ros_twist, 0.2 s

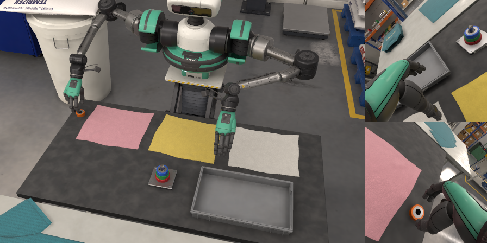R 298 -507 56, 0 0 -100, 100 1 0, 50, tips 15 14 124, 24 79 125, 6 79 125, -10 40 66, -22 39 60. L 460 199 138, 0 0 -100, -100 0 0, 96, tips 15 12 123, 21 -106 124, 4 -106 125, -13 -107 122, -28 -104 102. Base. Camera 1518 296 1193, -72 -17 -67, -24 97 1

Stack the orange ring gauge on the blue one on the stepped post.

right_twist: {linear: {x: -0.006, y: -0.001, z: -0.101}, angular: {x: 0.00, y: 0.00, z: 0.00}}
right_gripper: {position: 0.041}
right_thumb: {thumb_x: 0.000, thumb_y: 0.010, thumb_z: 0.000}
right_index: {index_x: 0.000, index_y: -0.010, index_z: 0.000}
right_middle: {middle_x: 0.000, middle_y: -0.015, middle_z: 0.000}
right_ring: {ring_x: 0.000, ring_y: 0.000, ring_z: 0.000}
right_little: {little_x: 0.000, little_y: 0.000, little_z: 0.000}
left_twist: {linear: {x: 0.000, y: 0.000, z: 0.000}, angular: {x: 0.00, y: 0.00, z: 0.00}}
left_gripper: {position: 0.096}
left_thumb: {thumb_x: 0.000, thumb_y: 0.000, thumb_z: 0.000}
left_index: {index_x: 0.000, index_y: 0.000, index_z: 0.000}
left_middle: {middle_x: 0.000, middle_y: 0.000, middle_z: 0.000}
left_ring: {ring_x: 0.000, ring_y: 0.000, ring_z: 0.000}
left_little: {little_x: 0.000, little_y: 0.000, little_z: 0.000}
cmd_vel: {linear: {x: 0.000, y: 0.000}, angular: {z: 0.00}}
